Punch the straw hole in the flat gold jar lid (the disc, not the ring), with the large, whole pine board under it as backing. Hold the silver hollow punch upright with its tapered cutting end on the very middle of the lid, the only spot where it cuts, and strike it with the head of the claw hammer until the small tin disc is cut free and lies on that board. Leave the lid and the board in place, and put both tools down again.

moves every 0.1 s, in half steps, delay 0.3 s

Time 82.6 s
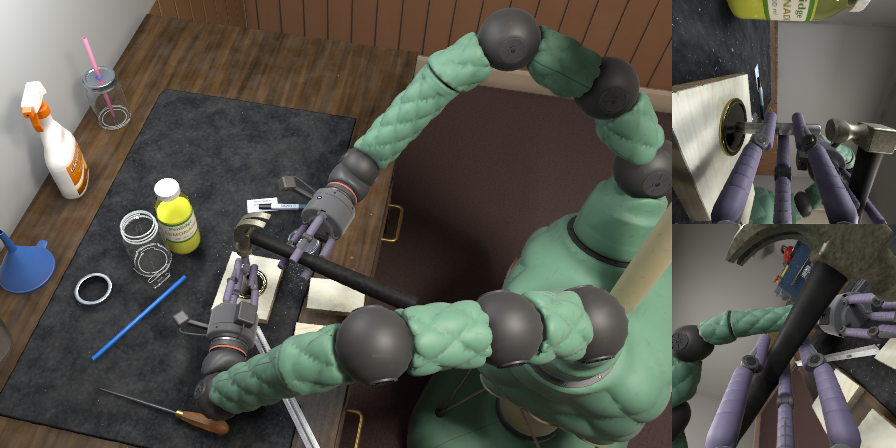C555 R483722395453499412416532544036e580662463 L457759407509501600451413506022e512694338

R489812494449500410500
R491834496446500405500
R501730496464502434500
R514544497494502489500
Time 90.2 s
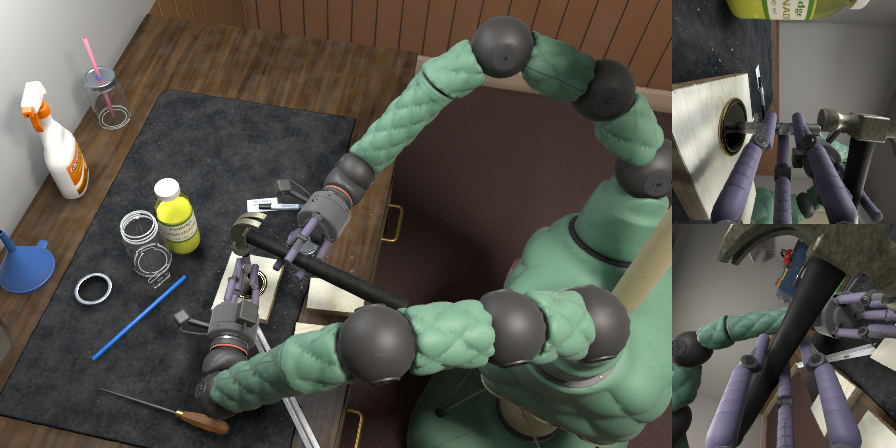C555 R482736395453499412421545542037e573672464 L458759407509502600452413506022e512694338

R498596502483500467500
R491788496456500415500
R489838494446500403500
R497778496455500419500
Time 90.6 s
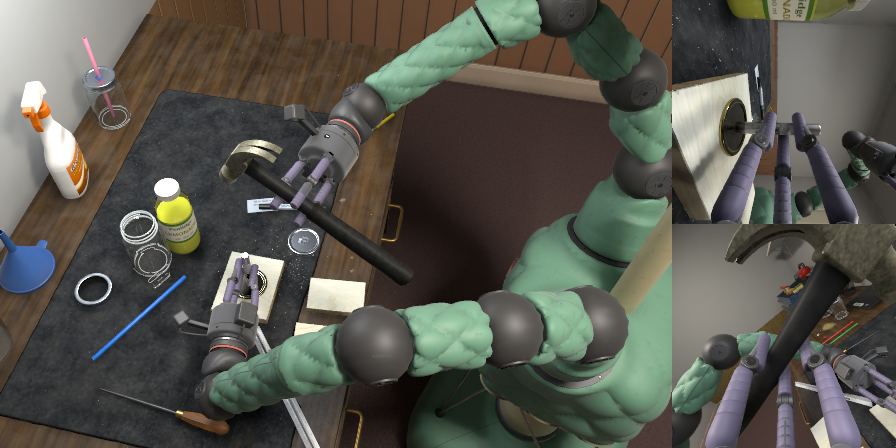C555 R483695396453500412412506547036e586656463 L458759407508502600452413506022e512694338

R509602496484502471500
R524454495512502508500
R533342489529500533500
R522200500543500571500
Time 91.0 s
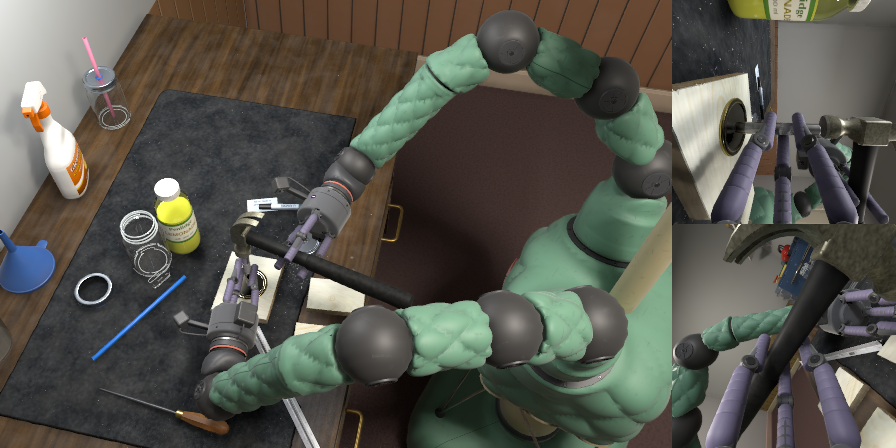C555 R480736396453495412422549539038e569678464 L458759407509502600451413506022e512694338

R509136514549500592500
R504332509520500541500
R496596503483500467500e446546505
R491788496454500415500e369630510
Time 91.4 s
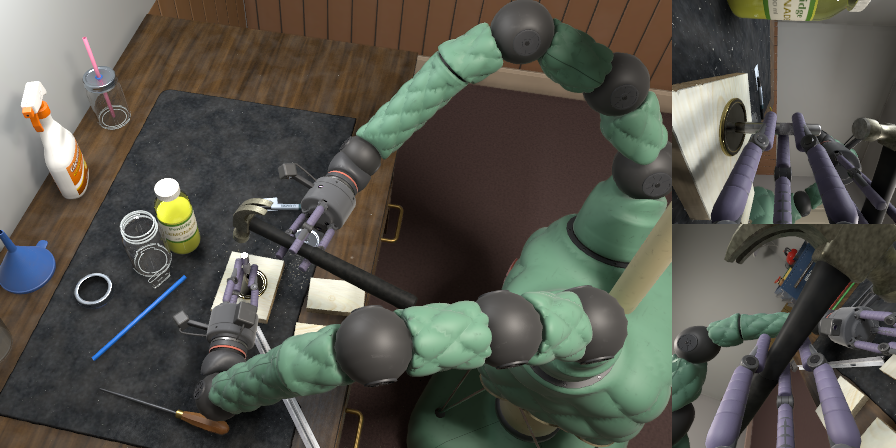C555 R483711395453499412414522546036e586658463 L457759407509502600451413506022e512694338

R489838494446500403500e345678511
R499778494455500419500
R511602496484502471500
R522454496515504505500
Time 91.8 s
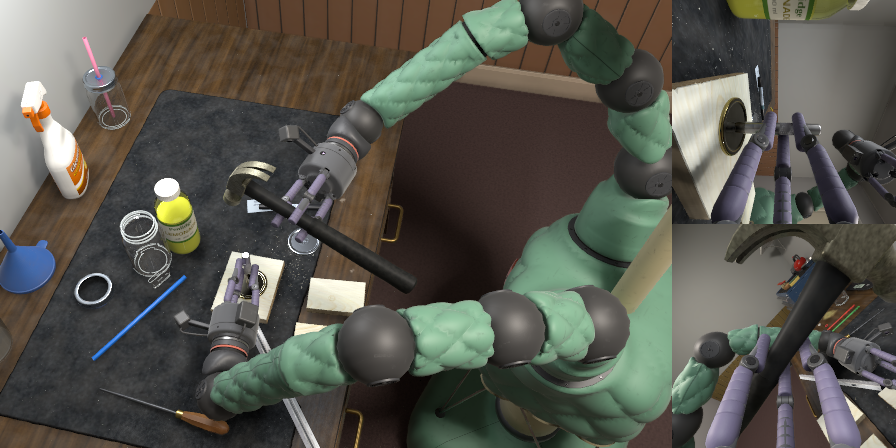C555 R481722395453500412418537543036e573670464 L457759407509502600451413506022e512693338

R531366492528502525500
R524344495522500528500
R515374501513500522500
R510446500
